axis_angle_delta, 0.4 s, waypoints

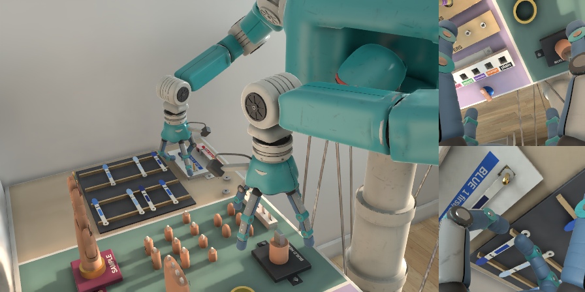R 124 -553 43, -3 -8 -100, 94 -35 0, 13, tips 0 -13 111, 93 0 112, 0 13 111, -96 0 108. L 349 -46 211, 0 0 -100, 0 -100 0, 126, tips 0 73 123, 73 0 123, 0 -73 123, -73 0 123. Base. Camera 817 310 666, -62 -62 -47, -69 72 -4

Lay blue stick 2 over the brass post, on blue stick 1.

right position: 14.4 4.4 -0.6; rotation: 0.93 -0.32 -0.18 4.5; gripper: 1.3; thumb: 0.0 0.0 0.0; index: 0.3 0.0 -0.3; middle: 0.0 0.0 0.0; ring: 0.0 0.0 0.0
left position: 0.0 0.0 0.0
base: 0.0 0.0 0.0
